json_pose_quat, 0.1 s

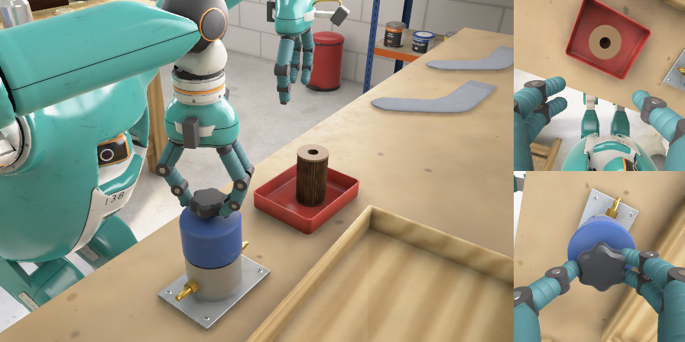R 419 -205 999, -1 0 -100, 99 12 -1, 39, tips 0 -29 145, 12 28 146, -12 27 146. L 460 59 1062, 0 0 -100, -1 -100 0, 67, tips 0 43 146, 12 -42 146, -12 -41 146. Base. Camera 653 -664 1365, -28 80 -54, 94 33 -1
{"right": {"position": [0.419, -0.205, 0.999], "rotation": [0.004, -0.664, -0.748, 0.005], "gripper": 0.039, "thumb": [0.000, -0.029, 0.145], "index": [0.012, 0.028, 0.146], "middle": [-0.012, 0.027, 0.146]}, "left": {"position": [0.460, 0.059, 1.062], "rotation": [0.000, -1.000, 0.003, -0.002], "gripper": 0.067, "thumb": [0.000, 0.043, 0.146], "index": [0.012, -0.042, 0.146], "middle": [-0.012, -0.041, 0.146]}, "base": [0.000, 0.000, 0.000]}

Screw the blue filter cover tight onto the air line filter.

{"right": {"position": [0.419, -0.204, 0.999], "rotation": [0.004, -0.730, -0.684, 0.004], "gripper": 0.023, "thumb": [0.000, 0.003, 0.131], "index": [0.012, 0.003, 0.138], "middle": [-0.012, 0.004, 0.138]}, "left": {"gripper": 0.068, "index": [0.012, -0.041, 0.146], "middle": [-0.012, -0.042, 0.146]}}
